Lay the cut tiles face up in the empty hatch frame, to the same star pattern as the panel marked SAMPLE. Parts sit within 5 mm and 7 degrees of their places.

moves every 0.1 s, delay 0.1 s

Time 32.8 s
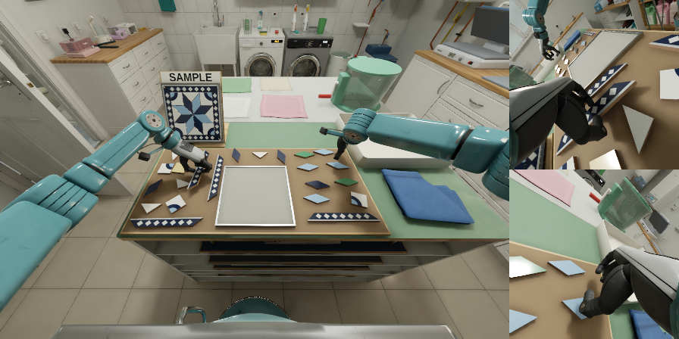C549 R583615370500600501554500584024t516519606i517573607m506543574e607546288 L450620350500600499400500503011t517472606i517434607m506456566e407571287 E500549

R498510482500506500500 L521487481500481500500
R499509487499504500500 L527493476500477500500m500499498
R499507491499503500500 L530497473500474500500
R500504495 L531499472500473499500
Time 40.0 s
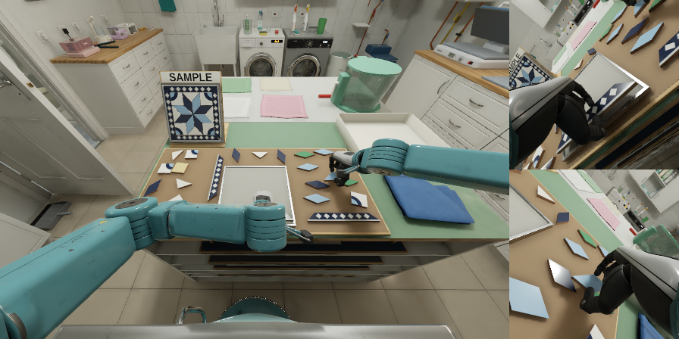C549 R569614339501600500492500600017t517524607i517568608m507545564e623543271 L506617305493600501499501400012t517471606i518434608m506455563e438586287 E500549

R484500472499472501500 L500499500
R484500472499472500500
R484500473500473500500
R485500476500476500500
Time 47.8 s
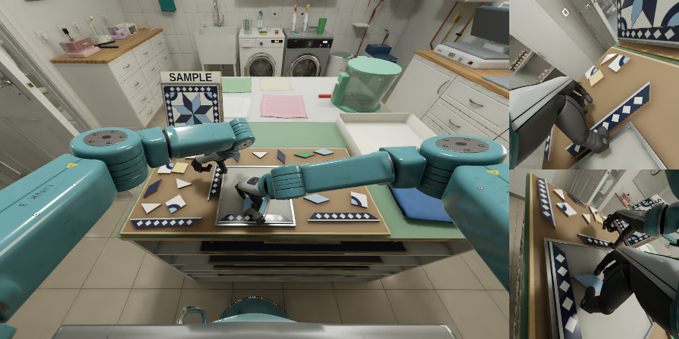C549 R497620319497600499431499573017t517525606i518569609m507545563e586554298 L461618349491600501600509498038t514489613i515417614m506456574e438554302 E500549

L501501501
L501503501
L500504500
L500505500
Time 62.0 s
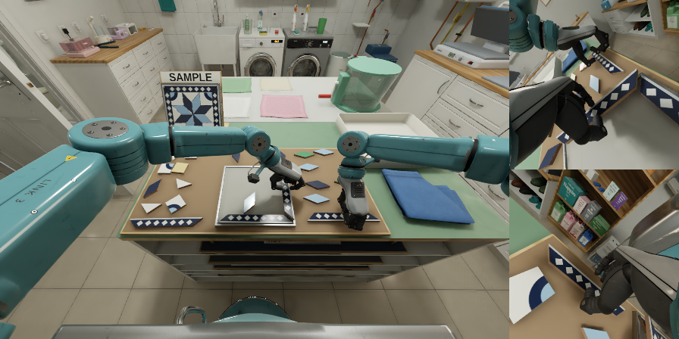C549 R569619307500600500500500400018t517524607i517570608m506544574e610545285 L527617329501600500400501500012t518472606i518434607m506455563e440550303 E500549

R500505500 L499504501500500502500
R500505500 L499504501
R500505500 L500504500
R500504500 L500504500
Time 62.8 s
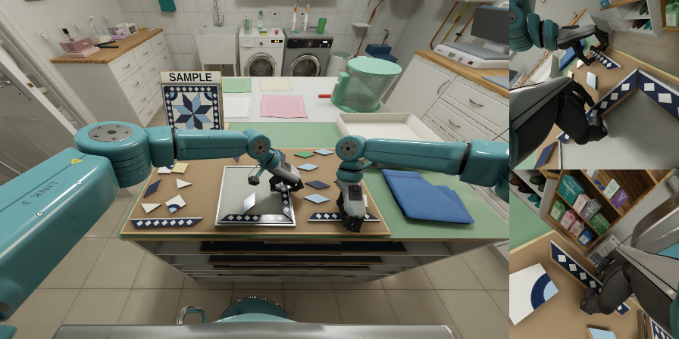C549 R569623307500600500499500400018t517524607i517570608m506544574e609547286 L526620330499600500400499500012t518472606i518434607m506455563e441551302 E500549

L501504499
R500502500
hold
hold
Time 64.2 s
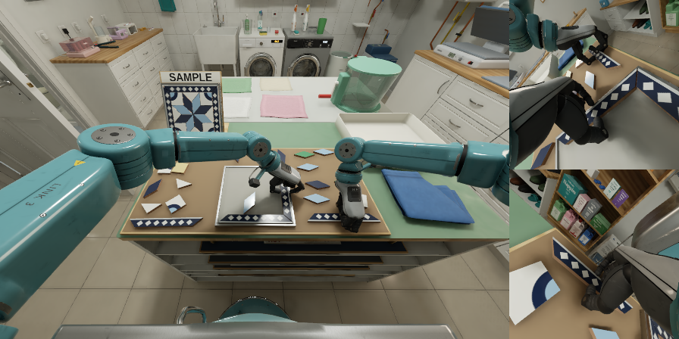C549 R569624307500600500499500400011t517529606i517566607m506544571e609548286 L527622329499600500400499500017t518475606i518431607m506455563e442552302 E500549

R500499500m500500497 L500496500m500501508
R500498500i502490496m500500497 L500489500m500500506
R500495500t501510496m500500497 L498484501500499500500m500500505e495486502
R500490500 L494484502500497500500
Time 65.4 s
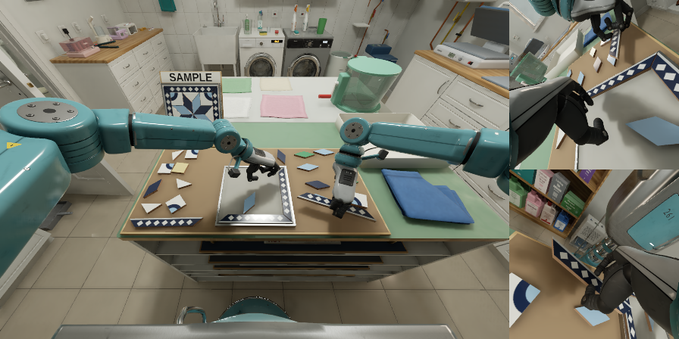C549 R560614313500600500459500409012t518529607i518566607m506545563e609544286 L506615340500600500406500465019t517477606i517430607m506457574e425541302 E500549

R476500517500533500500 L464500518500482500500e481489495
R476500517500533501500 L464500518500482500500
R476500517500533501500e502500499 L465500519500482500500
R476499517501533500500e502497499 L464500519500482500500
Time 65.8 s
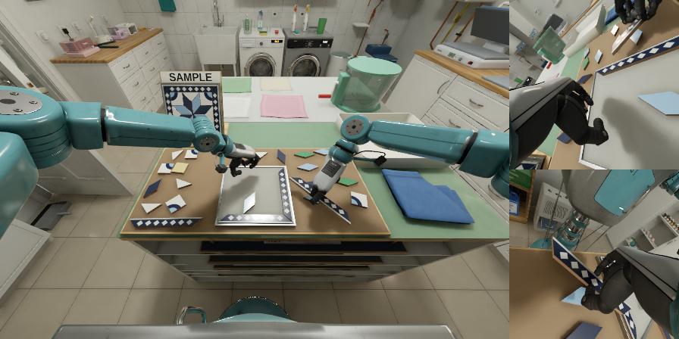C549 R550614320500600499422499438012t518529607i518566607m506545563e608545287 L491614348500600500419500442019t517477606i517430607m506457574e417536300 E500549

R475499517501532500500e501497499 L464500519500482500500
R475499517501532500500e501497499 L464500519500482500500
R475500517500533501500e499496501 L465500519500482501500
R476500518500533501500e498492502 L464500519500482501500
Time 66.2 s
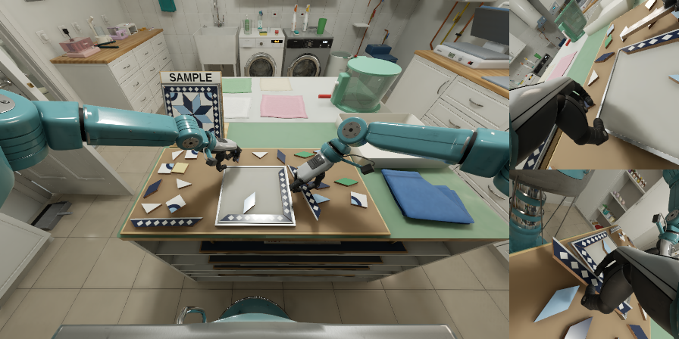C549 R539614328500600499402500480012t518529607i518566607m506545563e608544287 L476614356501600499437500423019t517477606i517430607m506457574e410535297 E500549

R476499517501533500500e495487505 L464500519500482500500
R475500516501533500500e491482508 L464500519501482500500
R476500516501531500500e483475512 L466500518501483500500
R479499515501527500500 L470500516500485500500
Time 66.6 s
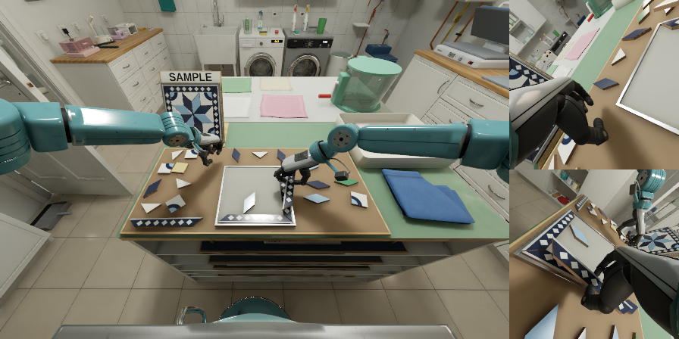C549 R529614335500600499404500527012t518529607i518566607m506545563e605539289 L461614364501600500459500409019t517477606i517430607m506457574e405535295 E500549

R481499513501525500500e477474512 L473500514500486500500
R482500512500525500500e481489510 L473502514500486501500
R481499513500525500500e486506508 L472503515500486501500
R480499514500527500500e487518508 L472505515500486500500
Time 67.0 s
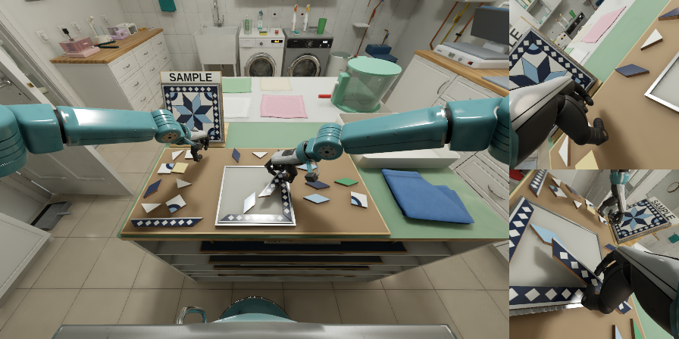C549 R522614341500600499420501560012t518529607i518566607m506545563e596531295 L449615370500600500479500402019t517477606i517430607m506457574e404536294 E500549

R477499516501530500500e481518510 L472507515501486500500
R476499518501533500500e473516512 L474509514501487500500
R475499519501534500500e465513513 L480509511500490501500
R476500517501533500500e461511512 L486507507500493501500
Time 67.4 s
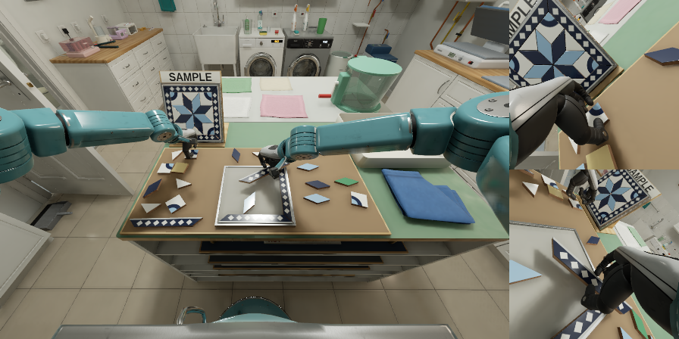C549 R512614347500600499452501588012t518529607i518566607m506545563e588537299 L438618376501600500498500400019t517477606i517430607m506457574e404538294 E500549

R478502515501530500500e459510510 L492504504500496500500
R481504513500526500500e462510507 L496502502500498500500
R486506509500519500500e469509504
R491506506500513500500
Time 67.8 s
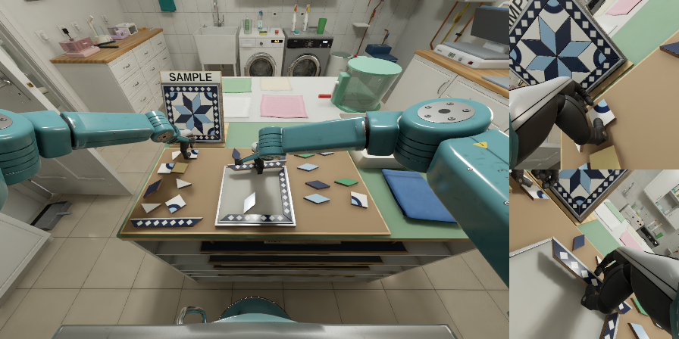C549 R503615353499600499491501600012t518529607i518566607m506545563e572542303 L435619377500600500503500400019t517477606i517430607m506457574e405540295 E500549

R495504503500507500500
R498502501500504499500
R499500501
R500500501501500500500
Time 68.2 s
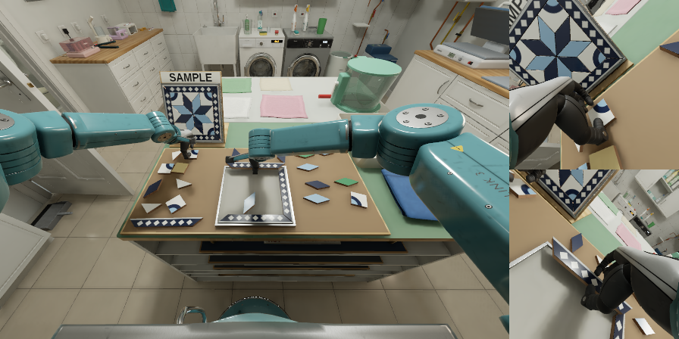C549 R501617355500600499501501600012t518529607i518566607m506545563e566544303 L435620377500600500503500400019t517477606i517430607m506457574e405540295 E500549

R500500500
hold
hold
Rt499511495i501490496 Lt500502500i500498500
R501501499499499500500 L500501500t499507500i499493500
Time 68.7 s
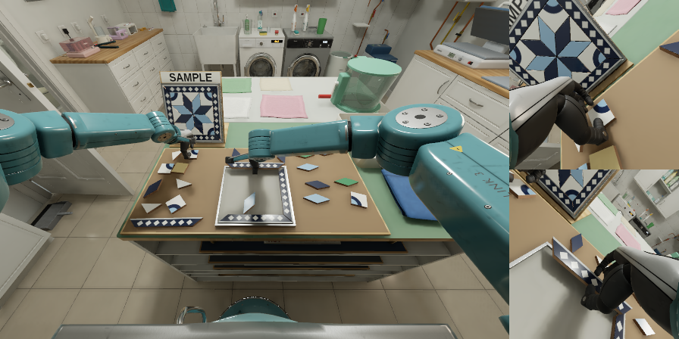C549 R501617355499600500500500600012t518529607i518566607m506545563e566544303 L435620377500600500503500400019t517477606i517430607m506457574e405540295 E500549

R502503499498498500500 L500502500t499507501i499492500
R501504499498499500500 L501503500
R500504499 L501503500
R500504499 L500503500t500501500
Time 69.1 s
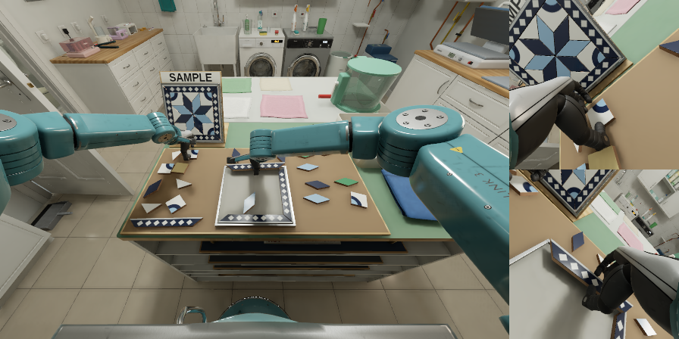C549 R502619354500600498499502600012t516529607i517566608m506545563e566545303 L436621377500600500503500400030t516484607i516422607m506457574e405541295 E500549

R500505500 L500503500
R500505500 L500503500
R500504500 L500504500
R501503501 L500504500
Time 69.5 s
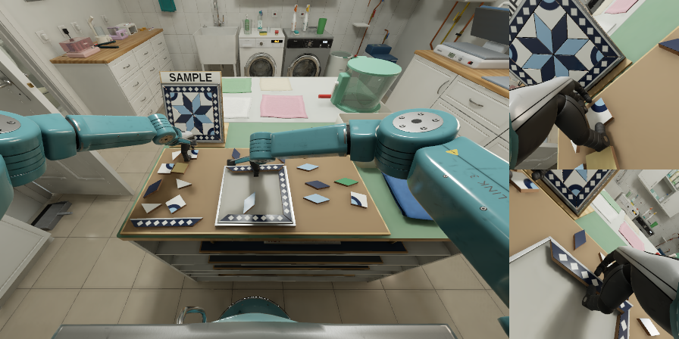C549 R502620354500600498499502600012t516529607i517566608m506545563e566546303 L435622377500600500503500400030t516484607i516422607m506457574e406541295 E500549

R502504501 L500504500
hold
hold
hold
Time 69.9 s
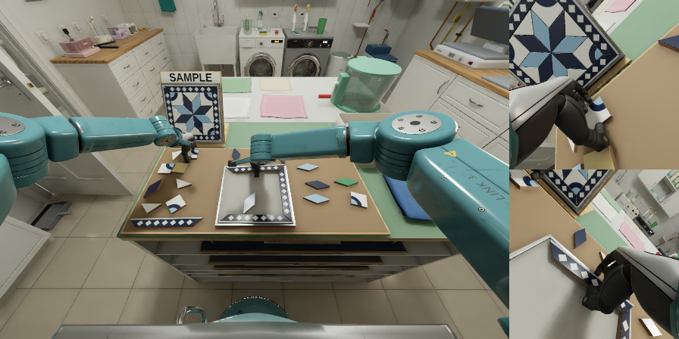C549 R502622355500600498499502600012t516529607i517566608m506545563e566547303 L435623377500600500503500400030t516484607i516422607m506457574e406542295 E500549

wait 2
R501501500t501506497i501494497 Lt501497499i501505500
Rt500501500i500499500 Lt501496499
Rt500499500i500501500
Rt500498500i500502500 Lt500498500i500501500
Rt500498500i500503500 Lt500495499i500505499m500500499
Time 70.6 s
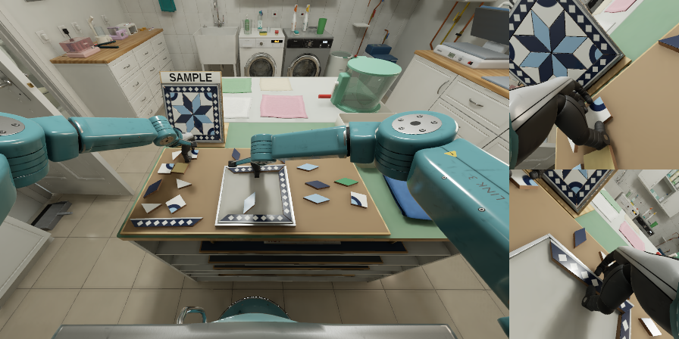C549 R502622355500600498499502600013t516528607i517567608m506545563e566547303 L435623378500600500503500400027t516483607i517425608m506457574e406542295 E500549

Rt499497500i499503500 Lt500490498i501509497m500500497
Rt499493501i499506500m500499503 Lt501488497i502512496
Rt500493501m500499506 Lm500500497
Rt501496500 Lm500500497
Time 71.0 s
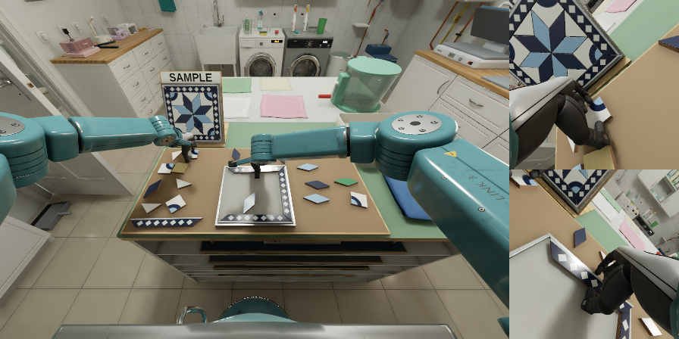C549 R502622355500600498499502600020t515523607i517572608m506544564e566547303 L435623377500600500503500400027t517482607i517424608m506457571e406542295 E500549

Rm500500506 Lt500488497m500500497
R499497500m500500506 Lm500500497
R499491500t500500499
R501485501m500500503 L500497500m500500497
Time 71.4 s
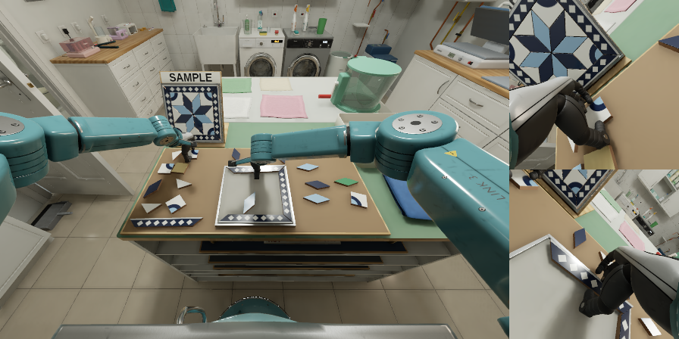C549 R502621354500600498499502600024t517520607i516574608m506544572e566547303 L435623377500600500503500400027t517482607i517424608m506457568e406542295 E500549

R507483503500501499500 L501491500
R514486505500503500500 L503486500
R524493509500505500500e515492499 L507485497m500499497
R534498513500507500500e519494498 L515485494
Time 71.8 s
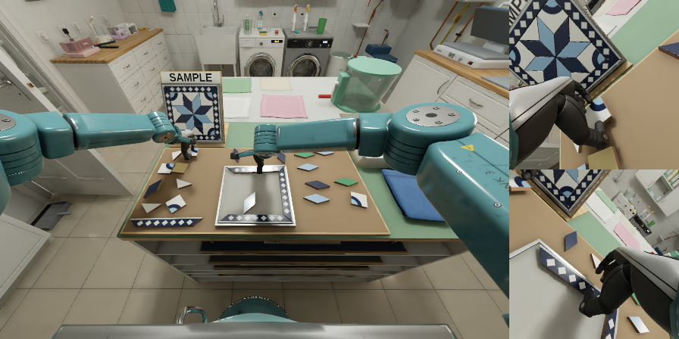C549 R506615356500600498502502600024t516520606i516574608m506544574e569544303 L436619377500600500503500400027t517482607i517424608m506457565e405541295 E500549

R542500515500508500500e524496496 L527487490
R547500517500509500500 L539491485
R548499518500509499500 L548496481e515492507
R548500518500509499500 L553500479500501499500e519495509
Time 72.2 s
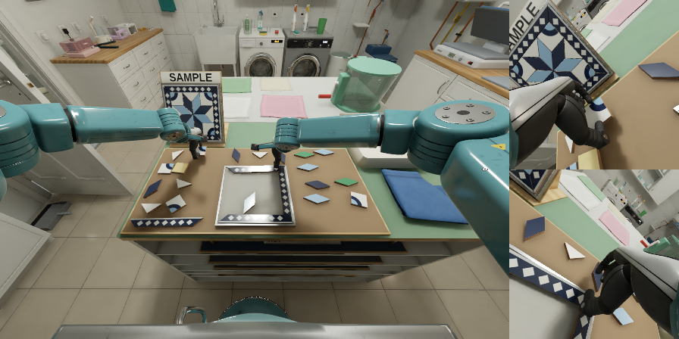C549 R524615363500600498513502599024t516520606i516574608m506544574e578542302 L449615372500600500503500400027t517482607i517424608m506456563e406537295 E500549

R548500517501509500500 L554500479e521498509
R548500517501510500500 L554500478e525500510
R548499517501510500500 L554500478e529501510
R548500518500509499500 L554500479500501499500e530502509
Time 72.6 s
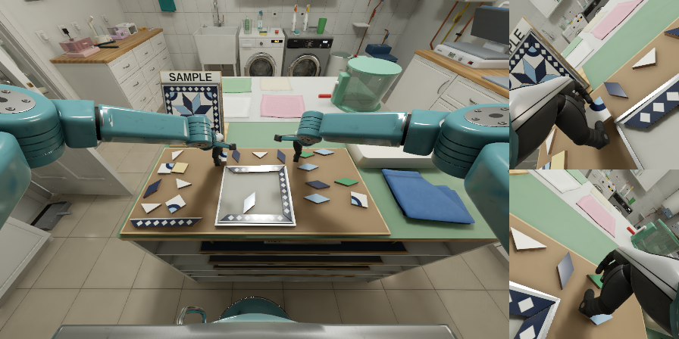C549 R544614370500600499527501596024t516520606i516574608m506544574e587542299 L471614363501600500502500400027t517482607i517424608m506456563e415535299 E500549

R548503518500509499500 L554500479e535503509
R546505517501509500500 L554501478e536502507
R542508515501509500500 L555500478500501500500e539504506
R536509513501507499500 L553501479e540507504
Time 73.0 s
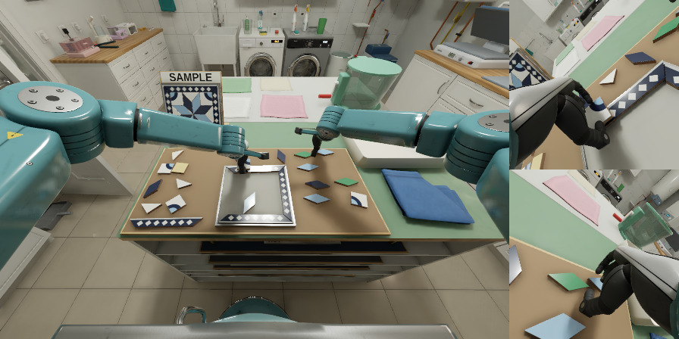C549 R563616377500600499539501592024t516520606i516574608m506544574e592543297 L494615354502600500501500400027t517482607i517424608m506456563e429536303 E500549

R527509510500505499500 L548503481500501499500e539507502
R518506507500504500500 L541504484
R510504504 L531506488
R505502502 L520506492
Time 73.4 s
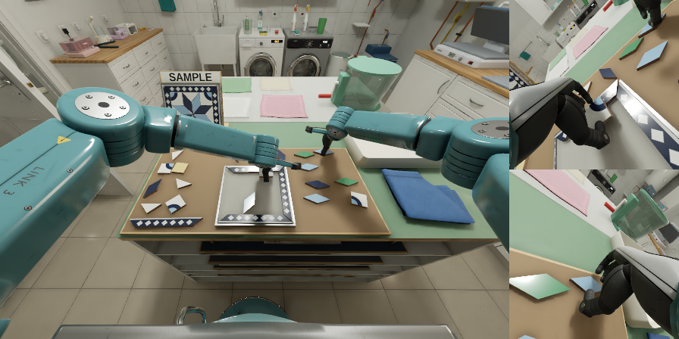C549 R574619381500600499546501589024t516520606i516574608m506544574e592546297 L513616347502600500500500400027t517482607i517424608m506456563e445539304 E500549

L511504495
L505502498
Le500505500
hold
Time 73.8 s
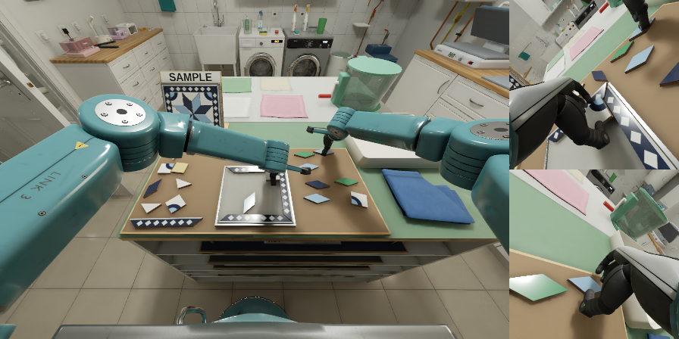C549 R574619381500600499546500589024t516520606i516574608m506544574e592546296 L517617345502600501500501400027t517482607i517424608m506456563e450541303 E500549

hold
hold
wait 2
R500502500501501500500 L498500499499500501500
R500504500
